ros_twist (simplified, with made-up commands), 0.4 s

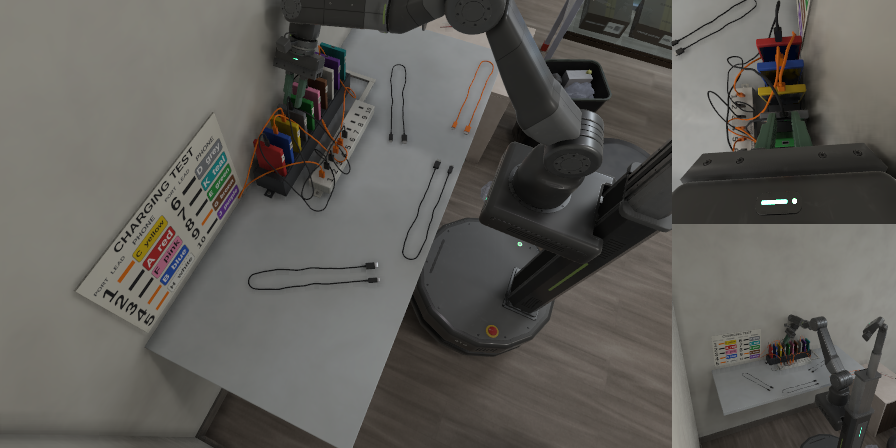R 720 149 191, 0 51 -86, 100 3 2, 21. Base. Camera 289 785 991, 20 -41 -89, -90 -44 0

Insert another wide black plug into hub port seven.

twist: {linear: {x: -0.001, y: -0.033, z: 0.061}, angular: {x: -0.02, y: 0.03, z: 0.00}}
gripper: {position: 0.020}
cmd_vel: {linear: {x: 0.000, y: 0.000}, angular: {z: 0.000}}
